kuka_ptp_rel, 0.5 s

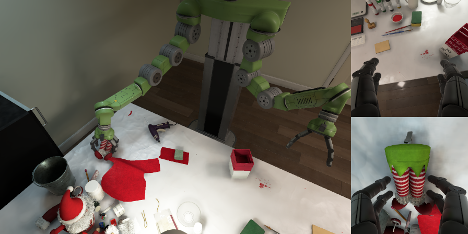R joints 9 59 3 27 150 90 23, 744 -320 29, 22 -9 -97, -50 85 -19, 78, tips 18 -47 146, 18 47 147, -18 47 147, -18 -47 147. L joints 63 -4 68 70 94 -149 94, 403 555 215, 56 0 -83, -19 -97 -12, 126, tips 18 74 147, 18 -74 147, -18 -74 147, -18 74 147. Torso joints 611. Camera 1087 332 899, -60 -37 -71, -52 85 0

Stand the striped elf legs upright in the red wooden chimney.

R: GRIP(39.9)
R: SET_thumb({thumb_x 0.0, thumb_y 22.6, thumb_z 0.1})
R: SET_index({index_x 0.0, index_y -17.1, index_z 0.9})
R: SET_middle({middle_x 0.0, middle_y -7.7, middle_z 0.9})
R: SET_ring({ring_x 0.0, ring_y 8.7, ring_z -0.1})
